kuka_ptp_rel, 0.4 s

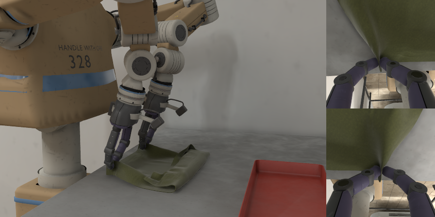R joints 108 3 -114 123 -54 17 -60, 192 -85 36, -29 1 -96, -4 -100 0, 0, tips 0 -7 147, 0 9 147. L joints 106 6 -112 123 -58 17 -67, 199 103 36, -29 1 -96, -4 -100 0, 0, tips 0 6 147, 0 -10 148. Torso joints 517. Base. Camera 559 -875 286, -30 94 -15, 95 30 0

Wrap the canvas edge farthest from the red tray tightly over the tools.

R: PTP_REL {A1 10.15, A2 2.99, A3 4.17, A4 -3.03, A5 -4.32, A6 7.30, A7 -3.80}
R: GRIP(0.4)
R: SET_thumb({thumb_x 0.0, thumb_y -3.1, thumb_z 2.0})
R: SET_index({index_x 0.0, index_y 4.4, index_z 3.5})
L: PTP_REL {A1 9.81, A2 2.13, A3 4.23, A4 -3.58, A5 -4.11, A6 6.79, A7 -3.93}
L: SET_thumb({thumb_x 0.0, thumb_y 1.9, thumb_z 1.3})
L: SET_index({index_x 0.0, index_y -3.3, index_z 2.2})
